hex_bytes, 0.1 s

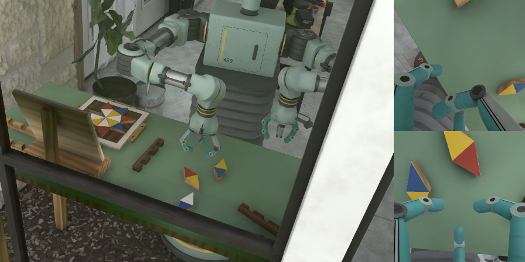R 118 926 1180, -1 100 0, -76 -1 65, 49, tips 0 -34 138, 28 16 135, -28 16 135. L 375 881 1212, 0 100 0, -20 0 -98, 54, tips 0 -29 102, 33 -19 146, -33 -19 146. Base. Camera 989, 7 58 81, 99 -12 0

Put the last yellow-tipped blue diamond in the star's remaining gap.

80971C80D7F57FF68A9E88008008008008008008008008008008008008008008009E8800800800800800800800800800800800800
